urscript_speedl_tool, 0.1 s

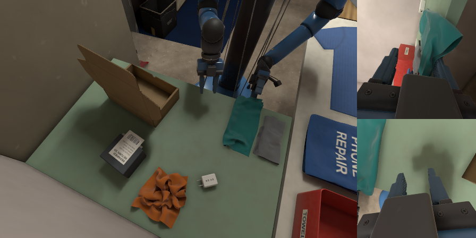R 108 594 452, 1 92 -40, -100 0 -2, 42. L 333 672 469, -41 0 -91, 0 100 0, 66. Base. Camera 702, -2 88 47, 100 2 0

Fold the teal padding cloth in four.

speedl(in_tool([0.000, 0.000, 0.000, 0.00, 0.00, 0.00]), a=5) # right
rq_move(140) # right
speedl(in_tool([0.001, 0.011, 0.006, 0.00, 0.00, 0.00]), a=5) # left
rq_move(184) # left
set_base([0.000, 0.000, 0.00])
